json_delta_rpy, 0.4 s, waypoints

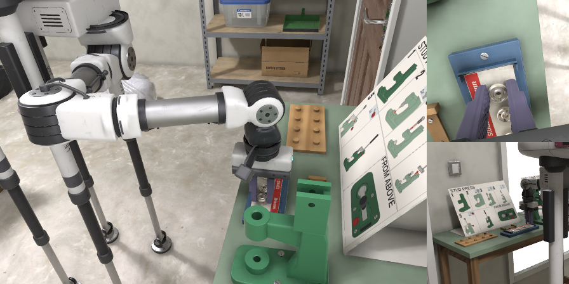R 679 -229 45, 0 0 -100, -100 -5 0, 21. Camera 776 -756 596, -27 75 -60, 95 29 -8

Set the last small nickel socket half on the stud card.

{"arm": {"position": {"x": -0.6, "y": 0.5, "z": -3.6}, "rotation": {"roll": 0.2, "pitch": -0.2, "yaw": 0.0}, "grip": 0.16}}
